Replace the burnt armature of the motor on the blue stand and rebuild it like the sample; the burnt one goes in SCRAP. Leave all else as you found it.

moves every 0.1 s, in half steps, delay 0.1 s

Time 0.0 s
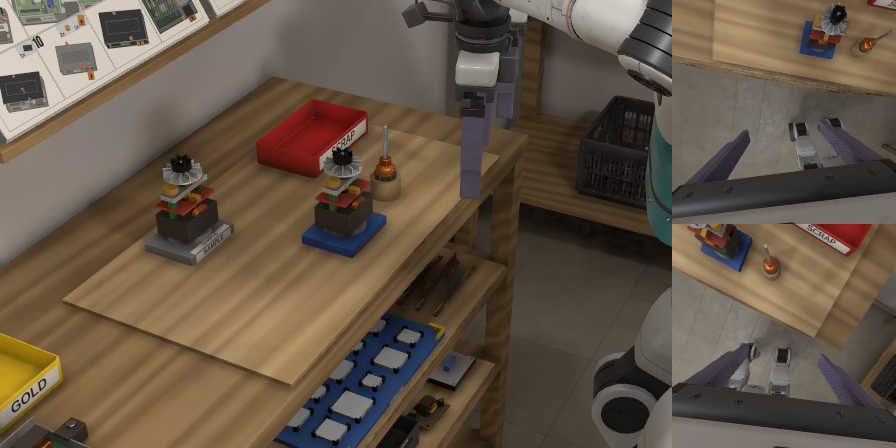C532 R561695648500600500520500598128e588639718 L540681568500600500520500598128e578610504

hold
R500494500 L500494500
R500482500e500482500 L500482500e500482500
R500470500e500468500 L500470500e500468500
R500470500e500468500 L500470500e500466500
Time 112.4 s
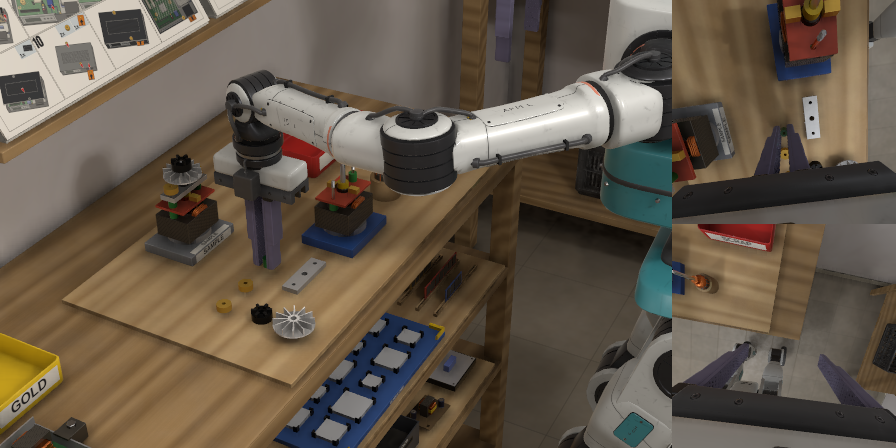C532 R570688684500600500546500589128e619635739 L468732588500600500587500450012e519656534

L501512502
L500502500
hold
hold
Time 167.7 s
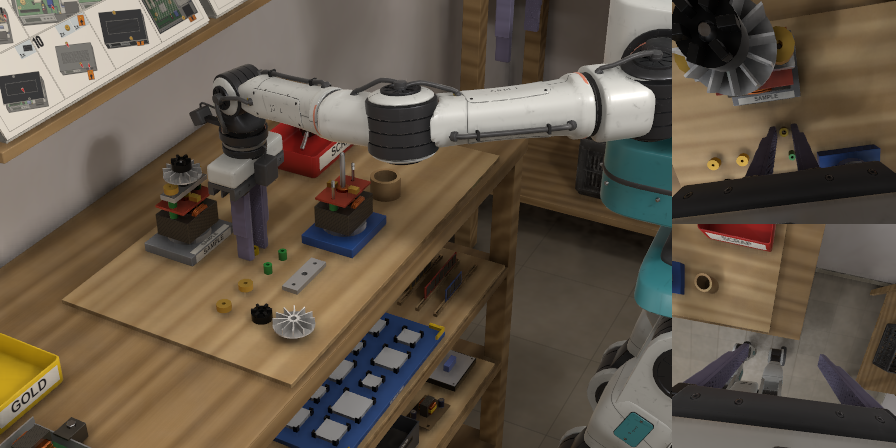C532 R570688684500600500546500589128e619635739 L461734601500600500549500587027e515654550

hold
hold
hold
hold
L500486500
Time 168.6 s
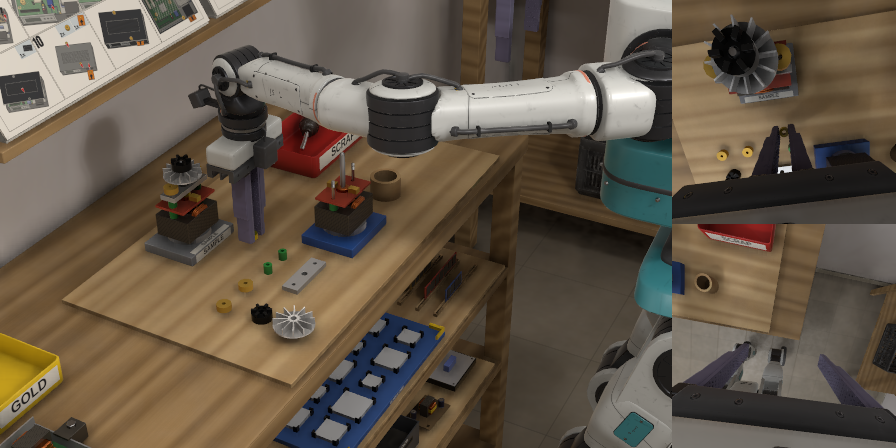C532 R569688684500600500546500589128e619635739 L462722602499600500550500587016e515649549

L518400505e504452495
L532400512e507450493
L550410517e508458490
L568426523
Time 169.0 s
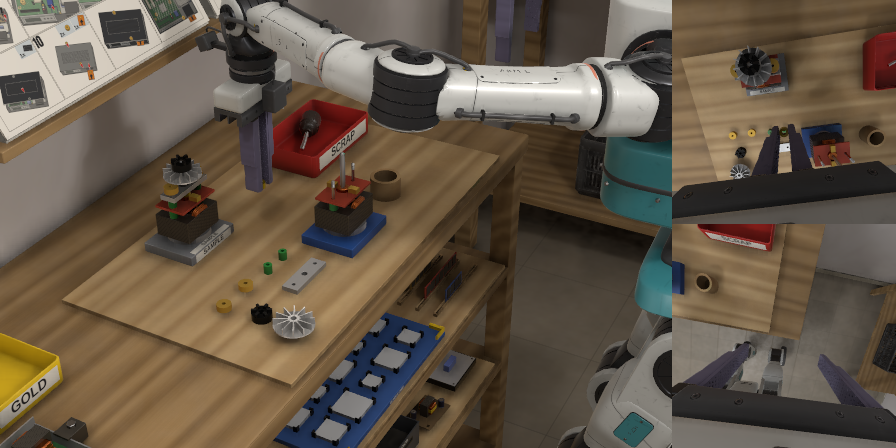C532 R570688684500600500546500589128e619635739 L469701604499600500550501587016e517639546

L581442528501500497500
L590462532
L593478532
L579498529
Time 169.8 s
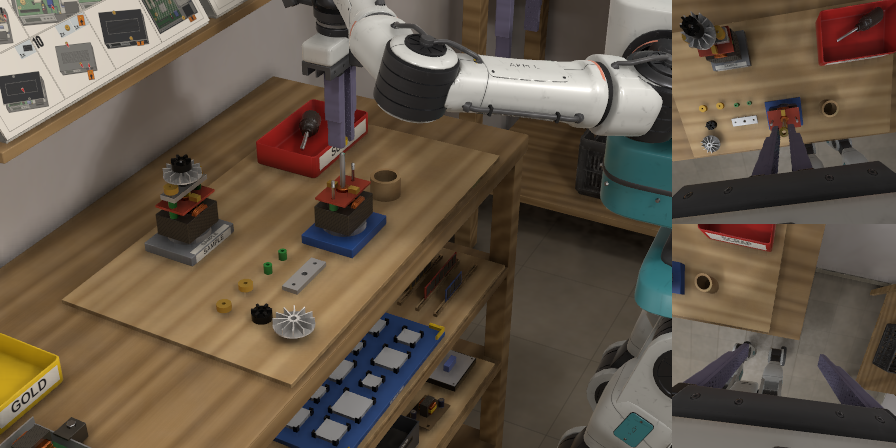C532 R569688684500600500546500589128e619635739 L496696614500600500550500587016e518636542

hold
hold
L500500500
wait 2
L500506500
L500512500
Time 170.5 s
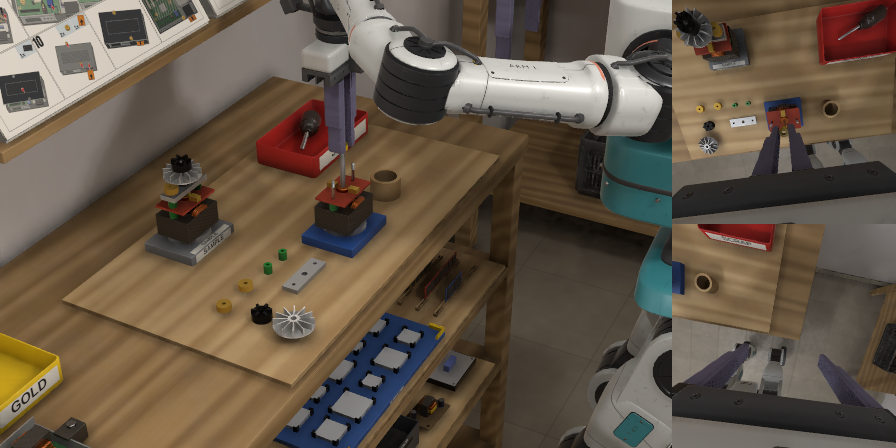C532 R570688684500600500546500589128e619635739 L496697614500600500550500587016e518636542

L500514500
L500510500
L500506500
hold
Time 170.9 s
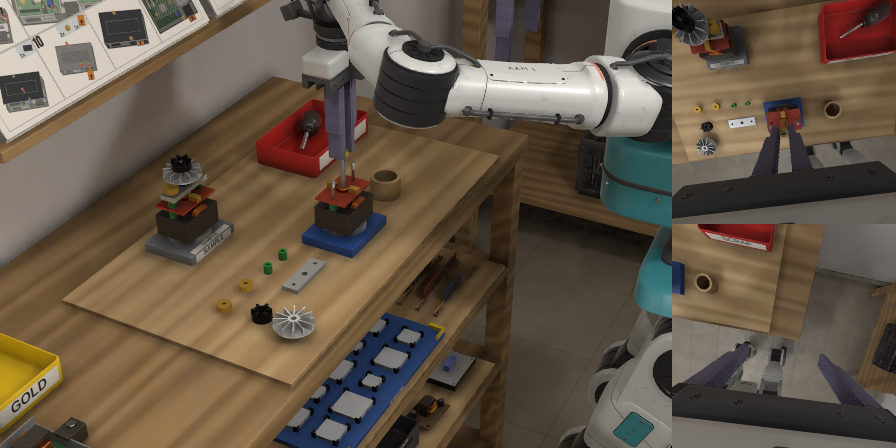C532 R570688684500600500546500589128e619635739 L496699614500600500550500587016e518637542

hold
hold
L500508500
L500520500
L500532500
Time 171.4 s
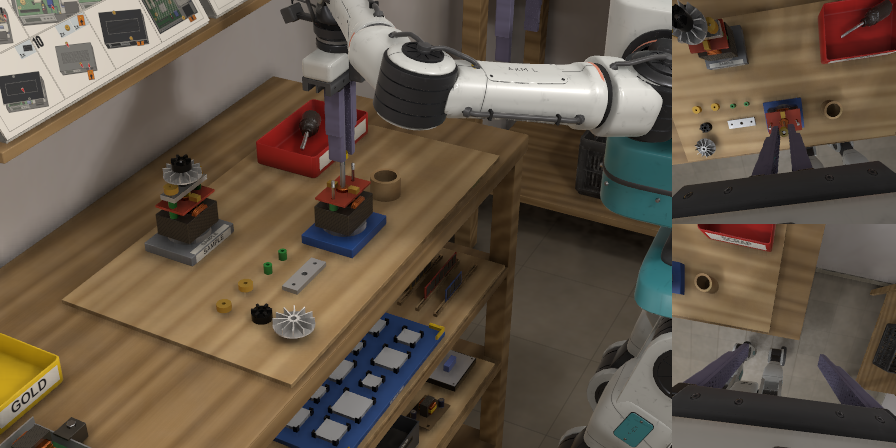C532 R570688684500600500546500589128e619635739 L496701614500600500550500587016e518638542

L500542500
L500542500
L500538500
L500528500
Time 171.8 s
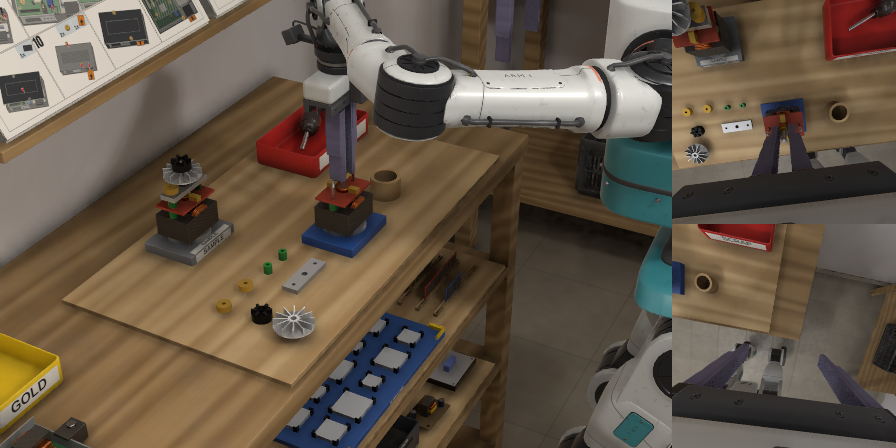C532 R569688684500600500546500589128e619635739 L496710614500600500550500587016e517642542

L500518500
L500508500
hold
hold
L500502500500500500510
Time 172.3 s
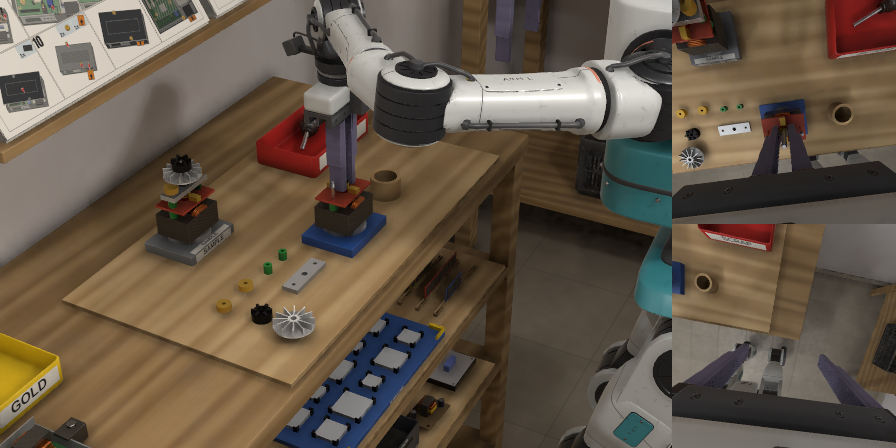C532 R570688684500600500546500589128e619635739 L496713614500600500550500587016e517643541

hold
hold
hold
hold
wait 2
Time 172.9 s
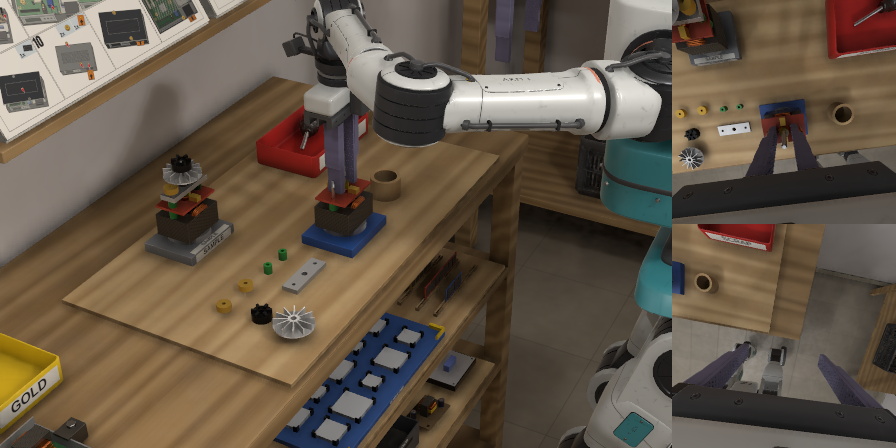C532 R570688684500600500546500589128e619635739 L496713614500600500550500587026e517643541

hold
L500484500
L500466500
L500444500e504472502
L500430500500502500500e504464507
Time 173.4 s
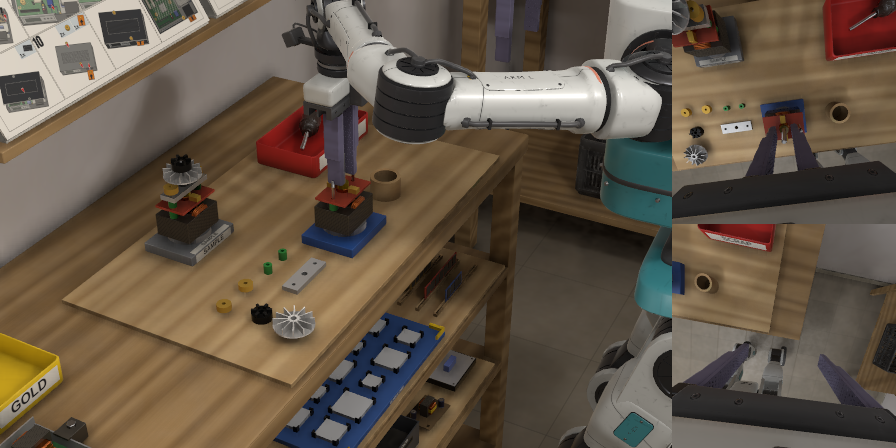C532 R569688684500600500546500589128e619635739 L496706614500600500550500587026e518640541

L497428499500510500500
L493438497500520500500
L477464484500534500500
L456490469499546498500
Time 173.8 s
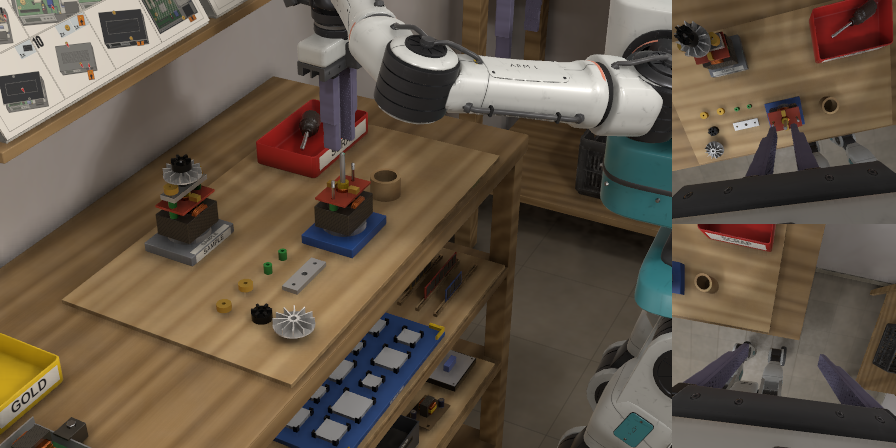C532 R570688684500600500546500589128e619635739 L494693612500600501563500578026e519636542

L437512455497564499500
L428528449498580501500e502518482
L435548452500588500500e502520482
L445564460501590502500
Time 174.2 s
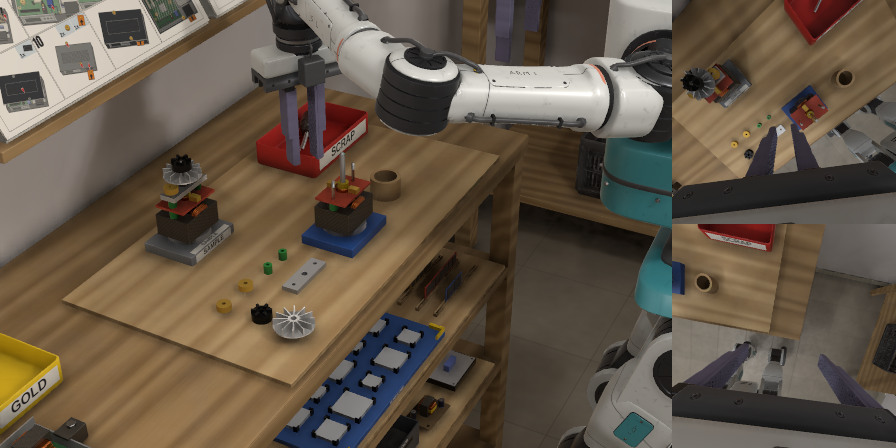C532 R570688684500600500546500589128e619635739 L479699602501600500595499532026e519639539

L460582471501590502500
L473594482501588502500
L487592492498578501500
L496582498498562501500
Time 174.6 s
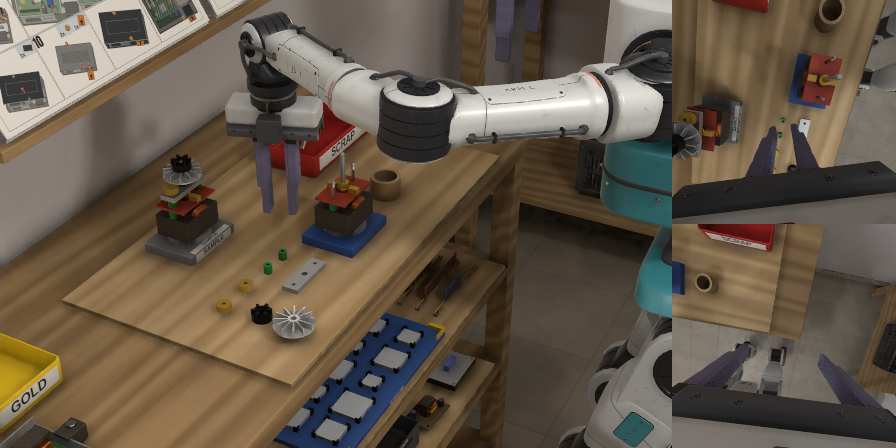C532 R569688684500600500546500589128e619635739 L473718597501600500595499468026e518649538

L500560500501540502500e498518501
L500538500501520502500
L500518500
hold
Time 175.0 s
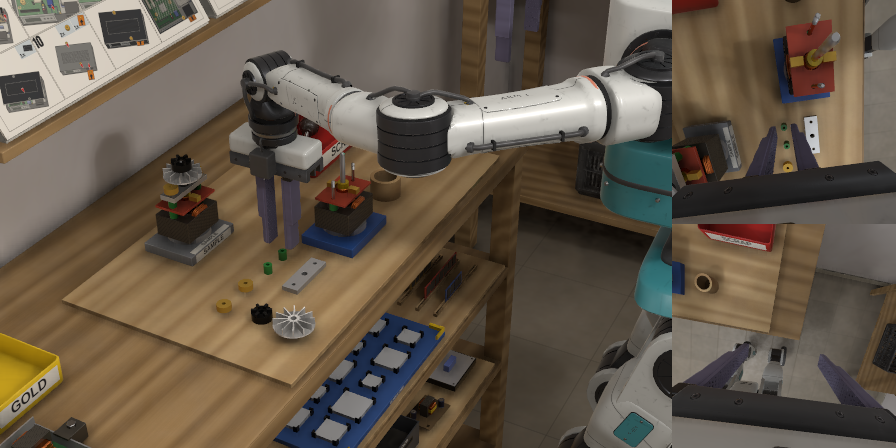C532 R570688684500600500546500589128e619635739 L473728597500600500587500450026e518652538

hold
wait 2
L500510500
L501522502
L501526502
